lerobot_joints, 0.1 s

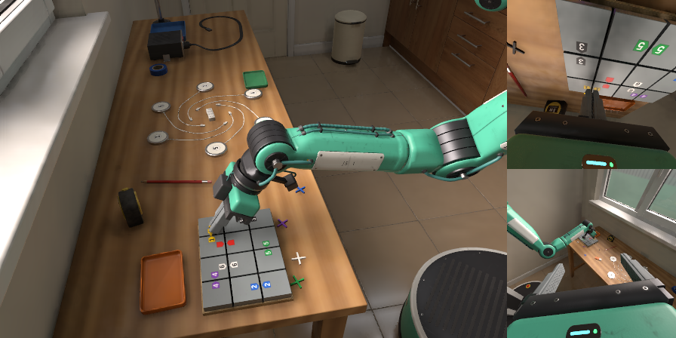R joints 54 24 -20 105 -84 87 -46, 576 -70 473, 2 90 -43, 95 12 30, 110. L joints 33 -5 47 86 -25 -72 -4, 627 575 49, 38 38 -84, -70 71 0, 2. Torso joints 741. Camera 258 910 612, 47 -59 -65, -81 -59 -5
{"right_j1.pos": 53.9, "right_j2.pos": 23.8, "right_j3.pos": -20.5, "right_j4.pos": 104.7, "right_j5.pos": -83.6, "right_j6.pos": 87.3, "right_j7.pos": -45.9, "right_grip.pos": 100, "left_j1.pos": 32.5, "left_j2.pos": -4.9, "left_j3.pos": 47.4, "left_j4.pos": 86.1, "left_j5.pos": -25.1, "left_j6.pos": -72.1, "left_j7.pos": -4.1, "left_grip.pos": 2, "t1.pos": 741.0}

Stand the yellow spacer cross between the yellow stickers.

{"right_j1.pos": 53.9, "right_j2.pos": 23.8, "right_j3.pos": -20.5, "right_j4.pos": 104.7, "right_j5.pos": -83.6, "right_j6.pos": 87.3, "right_j7.pos": -45.9, "right_grip.pos": 100, "left_j1.pos": 32.5, "left_j2.pos": -4.9, "left_j3.pos": 47.4, "left_j4.pos": 85.8, "left_j5.pos": -25.2, "left_j6.pos": -71.8, "left_j7.pos": -3.9, "left_grip.pos": 0, "t1.pos": 741.0}
